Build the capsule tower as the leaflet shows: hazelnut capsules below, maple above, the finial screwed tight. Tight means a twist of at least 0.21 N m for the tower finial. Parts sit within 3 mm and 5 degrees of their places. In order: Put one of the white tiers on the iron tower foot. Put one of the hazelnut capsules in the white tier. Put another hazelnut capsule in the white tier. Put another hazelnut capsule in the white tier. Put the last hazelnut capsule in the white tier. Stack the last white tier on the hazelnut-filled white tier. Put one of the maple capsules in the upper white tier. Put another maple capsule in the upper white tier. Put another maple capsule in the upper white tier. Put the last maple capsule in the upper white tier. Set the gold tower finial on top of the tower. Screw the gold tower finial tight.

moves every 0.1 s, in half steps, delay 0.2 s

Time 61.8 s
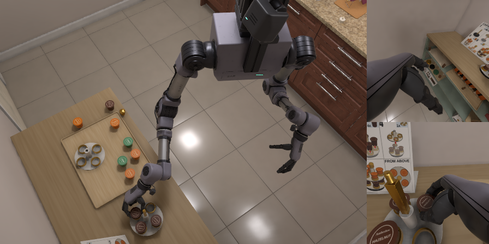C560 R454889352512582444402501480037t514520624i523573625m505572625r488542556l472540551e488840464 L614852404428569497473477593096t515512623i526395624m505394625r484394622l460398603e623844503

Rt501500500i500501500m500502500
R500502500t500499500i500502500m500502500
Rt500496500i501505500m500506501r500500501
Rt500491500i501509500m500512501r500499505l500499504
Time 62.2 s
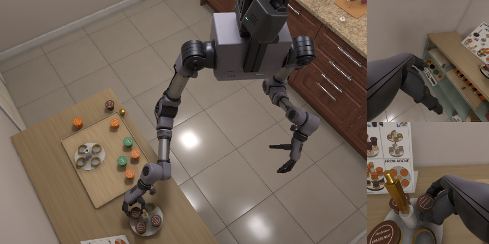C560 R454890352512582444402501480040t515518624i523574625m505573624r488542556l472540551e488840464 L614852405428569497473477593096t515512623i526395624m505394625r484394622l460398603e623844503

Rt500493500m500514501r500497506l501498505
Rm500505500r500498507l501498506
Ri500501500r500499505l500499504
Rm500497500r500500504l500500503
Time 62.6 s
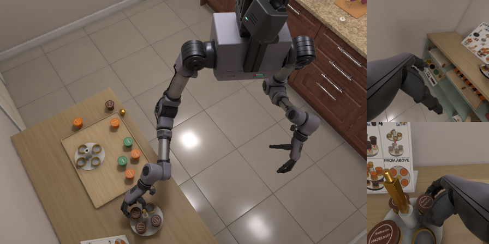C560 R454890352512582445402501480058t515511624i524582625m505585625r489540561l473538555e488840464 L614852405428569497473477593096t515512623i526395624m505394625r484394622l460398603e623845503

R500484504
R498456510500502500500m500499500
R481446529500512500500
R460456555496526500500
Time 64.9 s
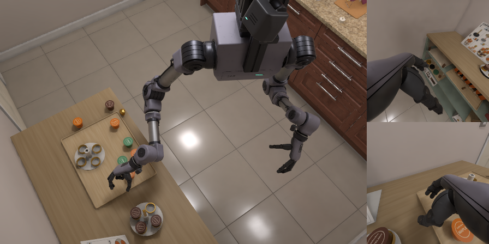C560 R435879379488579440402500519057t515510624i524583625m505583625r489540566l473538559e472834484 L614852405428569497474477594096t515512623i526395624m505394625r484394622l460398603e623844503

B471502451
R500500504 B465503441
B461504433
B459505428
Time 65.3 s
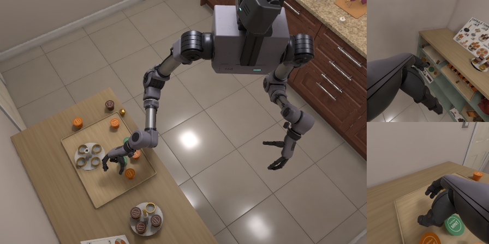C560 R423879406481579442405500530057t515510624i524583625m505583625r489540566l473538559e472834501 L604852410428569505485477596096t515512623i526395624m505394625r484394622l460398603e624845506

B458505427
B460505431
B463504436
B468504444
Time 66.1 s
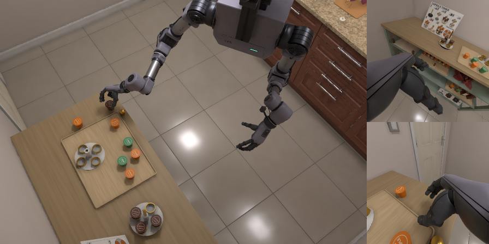C560 R407879498461579453423500563057t515510624i524583625m505583625r489540566l473538559e489833571 L577852435435569532521476595096t515512623i526395624m505394625r484394622l460398603e631844517

hold
hold
hold
hold
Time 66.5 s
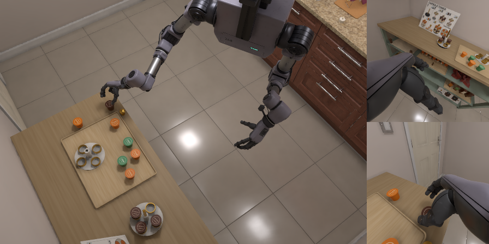C560 R407879502460579454424500565057t515510624i524583625m505583625r489540566l473538559e492833576 L576852436436569533523477594096t515512623i526395624m505394625r484394622l460398603e632844518

R500514504
R500530508
R500540508
R500542504498502500500
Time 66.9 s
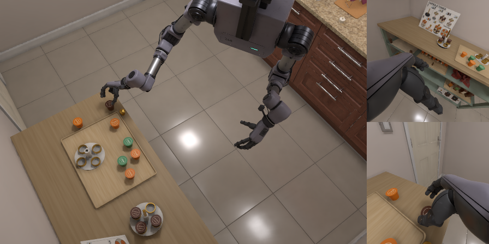C560 R407881503460579454424500565057t515510624i524583625m505583625r489540566l473538559e492834575 L576852437436569533523477594096t515512623i526395624m505394625r484394622l460398603e632844518

R500542500
R500542500
R500538500
R500530500
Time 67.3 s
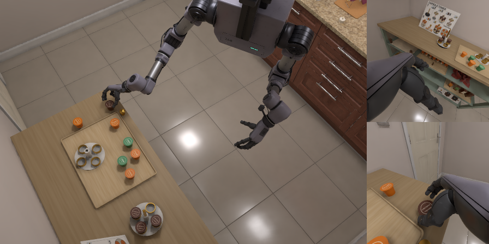C560 R407890504460579453425500566057t515510624i524583625m505583625r489540566l473538559e495836573 L576852437436569533523477594096t515512623i526395624m505394625r484394622l460398603e632844518

R500516500
hold
R500500502
hold
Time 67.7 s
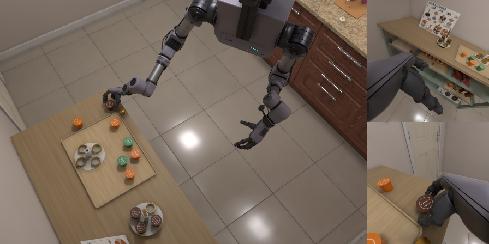C560 R407895504460579453425500566057t515510624i524583625m505583625r489540566l473538559e496838570 L576852437436569533523477594096t515512623i526395624m505394625r484394622l460398603e632844518

Rt500502500i500498500m500498500
R500500500t500506500i500495500m500495500
Rt500509500i499492500m500492500
Rt500511500i499490500m500490500
Rt500511500i499489500m500489500
Rt501502500i500498500m500499500
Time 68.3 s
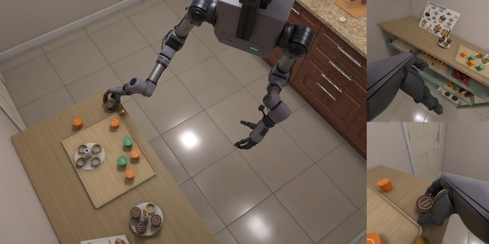C560 R407895504460579453425500566048t515515624i523578626m505578625r489540566l473538559e497838570 L576852437436569533523477594096t515512623i526395624m505394625r484394622l460398603e632844518

Rt501507499i500498499m500499499r500501498l500500499
Rt501513497i500496498m500497498r500500497l500500497
R500496500t501513497i500494498m500495498
R500478500t501514497i499491499m500493498r500500497
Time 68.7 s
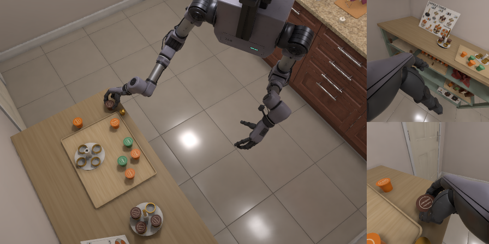C560 R407895504460579453425500566039t515519625i523573626m505573625r489540565l473538559e497838570 L576852437436569533523477594096t515512623i526395624m505394625r484394622l460398603e632844518

R500456498r500500497l500500498
R500434488502496500500l500500498
R505422476502492500500r500500497l500500498
R511428452502490498500l500501498
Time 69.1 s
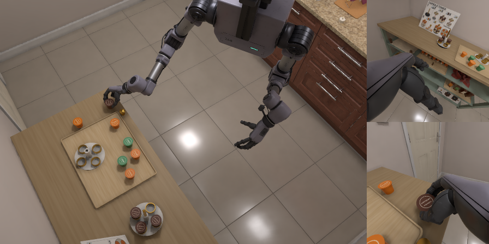C560 R407890504460579453425500566036t515521624i523573625m505573625r489540561l473538556e495836572 L576852437436569533523477594096t515512623i526395624m505394625r484394622l460398603e632844518

R518446430502488498500
R522470415502488498500r500501498l500501498
R524486413500490500500
R520496427500492500500
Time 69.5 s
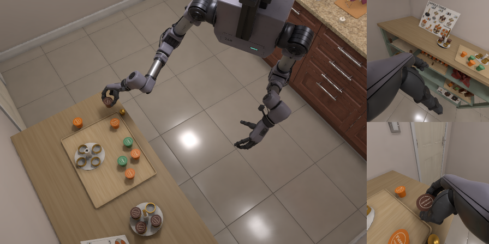C560 R410876494464580452420500560036t515521624i523572625m505572625r489540558l473538553e493836570 L576852437436569533523477594096t515512623i526395624m505394625r484394622l460398603e632844518

R515498446500494500500r500501499l500501499
R507500470500496500500
R502500490
hold
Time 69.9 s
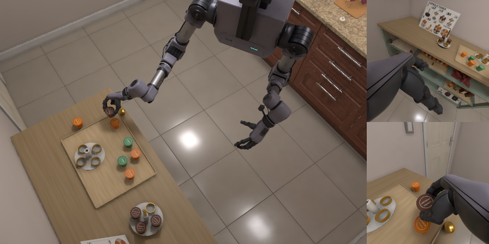C560 R414874478467580450416500555036t515521624i523572625m505572625r488541557l473539552e498841555 L576852437436569533523477594096t515512623i526395624m505394625r484394622l460398603e632844518

hold
hold
R500500500
R500500498
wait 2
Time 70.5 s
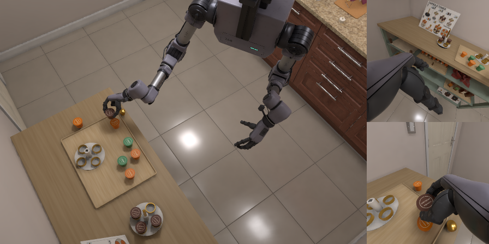C560 R414874477467580450416500554036t515521624i523572625m505572625r488542556l472540551e498841554 L576852437436569533523477594096t515512623i526395624m505394625r484394622l460398603e632844518

hold
Rr500501499l500501499 B503502502
B509509508
B519518516
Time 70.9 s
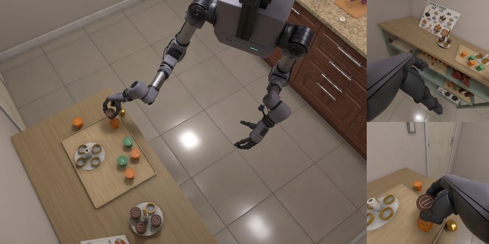C560 R414874477467580450416500554036t515521624i523572625m505572625r488542556l472540551e498841554 L576852437436569533523477594096t515512623i526395624m505394625r484394622l460398603e632844518

B528527524
B535534530
B540540535
B543543538
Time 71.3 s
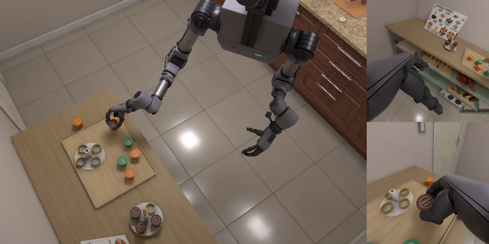C560 R421874456470580448413500550036t515521624i523572625m505572625r488543555l472541550e501841541 L585852425434569529518477596096t515512623i526395624m505394625r484394622l460398603e635844510

B544543539
B543541537
B538537533
B532532528
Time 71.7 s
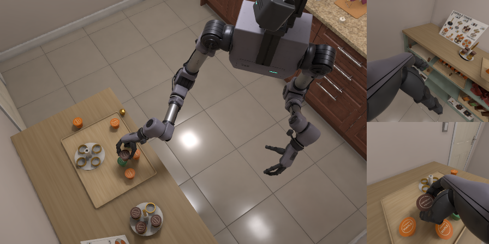C560 R441874412476580445408500539036t515521624i523572625m505572625r488543555l472541550e509841507 L607852400431569521507477597096t515512623i526395624m505394625r484394622l460398603e647844492

B524524522
B516515514
B507506506
hold
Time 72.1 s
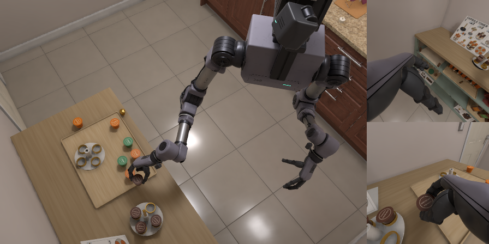C560 R457874385481580443405500532036t515521624i523572625m505572625r488543555l472541550e519841482 L623852386430569516499477597096t515512623i526395624m505394625r484394622l460398603e657844479

hold
hold
hold
hold
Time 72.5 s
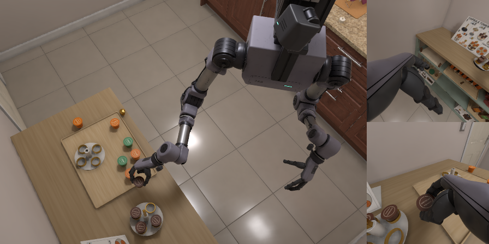C560 R457874384481580443405500532036t515521624i523572625m505572625r488543555l472541550e520841479 L624852385430569516499477597096t515512623i526395624m505394625r484394622l460398603e658844478

hold
R511500480
R523500461
R534500441498500500500
R538504433
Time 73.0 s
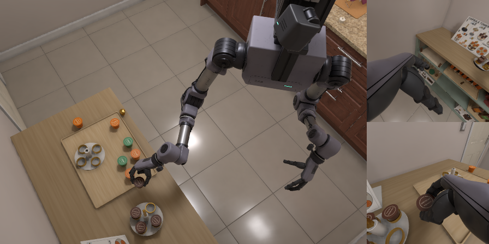C560 R458874382481580443405500532036t515521624i523572625m505572625r488543555l472541550e521842477 L624852385430569516499477597096t515512623i526395624m505394625r484394622l460398603e658844478

R540512427498500500500
R540522429
R529536449498500498500
R519546469
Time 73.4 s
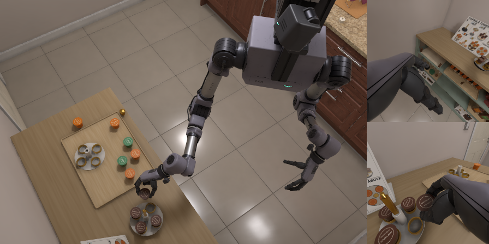C560 R466875368481580442405500532036t515521624i523572625m505572625r488543555l472541550e530842463 L624852385430569516499477597096t515512623i526395624m505394625r484394622l460398603e658844478

R508540486t500513497m500494499
R502526496
R500520500
R500518502
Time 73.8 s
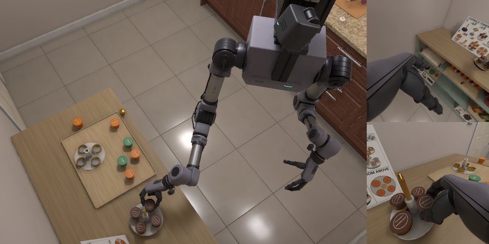C560 R471883360482579442405501532036t514521624i523572625m505572625r488543555l472541550e534841455 L624852385430569516499477597096t515512623i526395624m505394625r484394622l460398603e658844478

R500520502
R500518500
R500514500
R500512500
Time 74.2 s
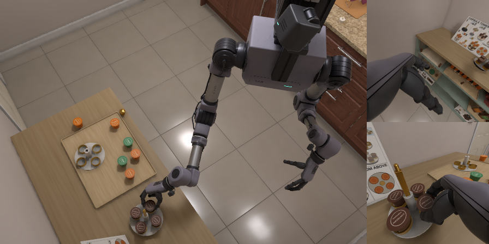C560 R471888360482579442405501532036t513521624i523572625m505572625r488543555l472541550e534841454 L624852385430569516499477597096t515512623i526395624m505394625r484394622l460398603e658844478

hold
Rt503514497i500493498
hold
hold
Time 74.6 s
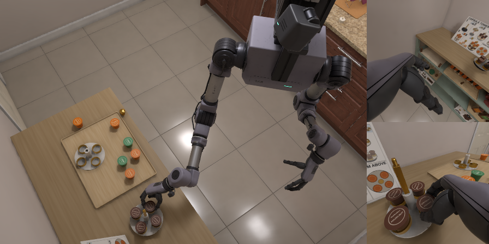C560 R470889359481579442405501532036t513520624i523572625m505572624r488543555l472541550e534841454 L624852385430569516499477597096t515512623i526395624m505394625r484394622l460398603e658844478

R500500500500500500500
hold
hold
hold
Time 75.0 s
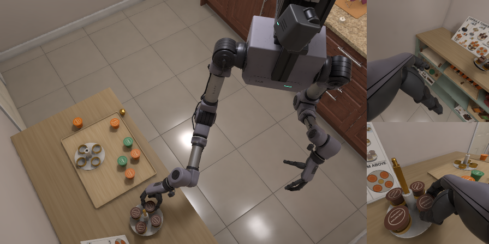C560 R470889359481579442405501532036t515521624i523572625m505572625r488543555l472541550e534841454 L624852385430569516499477597096t515512623i526395624m505394625r484394622l460398603e658844478

Rt500509499i500496500m500497500
Rt500501500i500499500m500499500
Rt500499500i500501500m500501500
hold
Rt500500499i500501500m500502500
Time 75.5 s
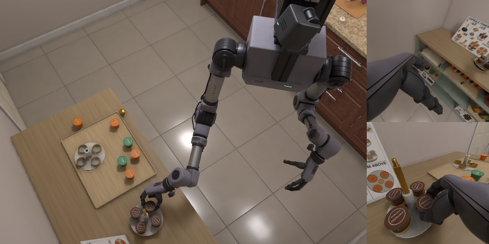C560 R470889359481579442405501532038t514519624i523573625m505572625r488543555l472541550e534841454 L624852385430569516499477597096t515512623i526395624m505394625r484394622l460398603e658844478

Rt500499500i500501500
Rt500496500i500504500m500504500
Rt500493500i501508500m500508500r500498504l500498504
Ri501508500m500508500r500497506l500499504
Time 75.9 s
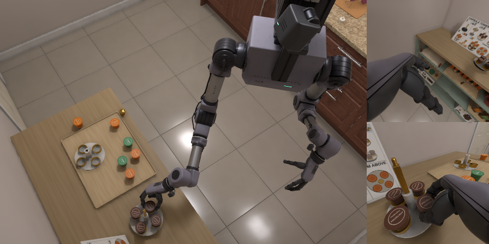C560 R470889359481579442405501532041t515518624i523574625m505574625r488543555l472541550e534841454 L624852385430569516499477597096t515512623i526395624m505394625r484394622l460398603e658844478

Rt500496500r500498508l500499504
Rl500499505
Rr500500504l500498505
R502490502r500500503
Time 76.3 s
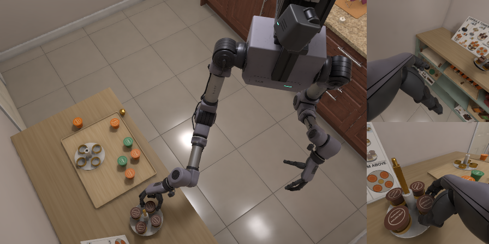C560 R470889359481579442405501532056t514512624i524582625m505582625r489540562l473539555e534841454 L624852385430569516499477597096t515512623i526395624m505394625r484394622l460398603e658844478

R502466508
R496442516
R475424521
R449426529
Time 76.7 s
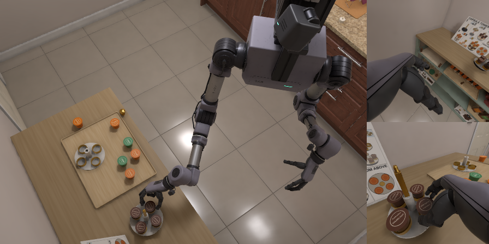C560 R471884361481579442405501532056t514511624i524582625m505583625r489540566l473537559e534841455 L624852385430569516499477597096t515512623i526395624m505394625r484394622l460398603e658844478

R425450540
R411474550500500502500
R404490555
R411496552
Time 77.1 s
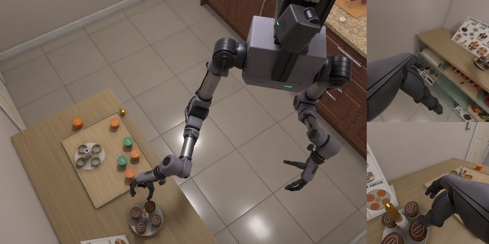C560 R458872368481579442405501531056t514511624i524582625m505583625r489540566l473537559e525841462 L624852385430569516499477597096t515512623i526395624m505394625r484394622l460398603e658844478

R427498542
R447500529
R476500513
hold
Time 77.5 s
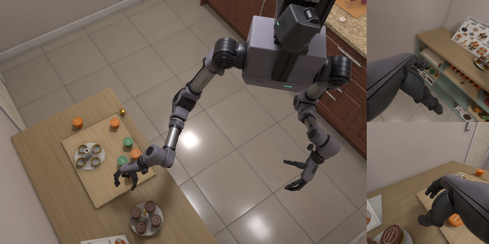C560 R441871379481579441405500531056t514511624i524582625m505583625r489540566l473537559e510837472 L624852385430569516499477597096t515512623i526395624m505394625r484394622l460398603e658844478

hold
R500500500 B501497497
B503488485
R498498500500500502500 B506473468
